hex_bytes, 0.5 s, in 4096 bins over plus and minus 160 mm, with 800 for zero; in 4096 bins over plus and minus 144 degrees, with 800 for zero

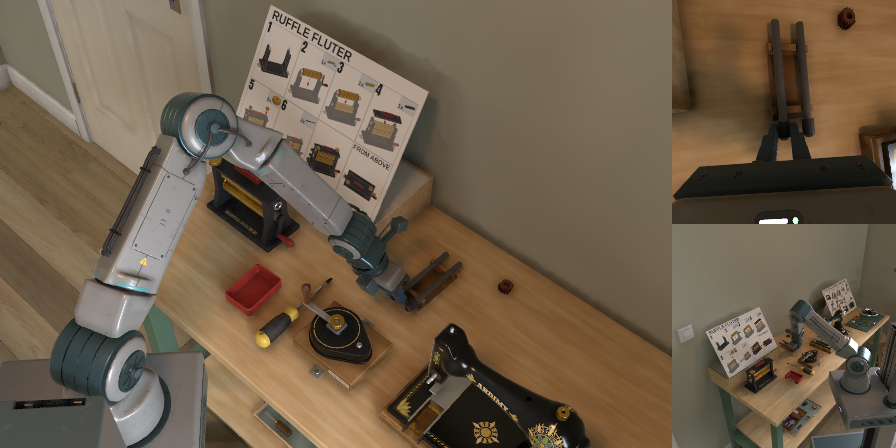R 121 1279 929, 40 91 8, 68 -24 -69, 17. Base. Camera 1305, 0 75 66, 100 0 0

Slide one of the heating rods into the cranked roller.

8668386F77FF802804FF9800800800
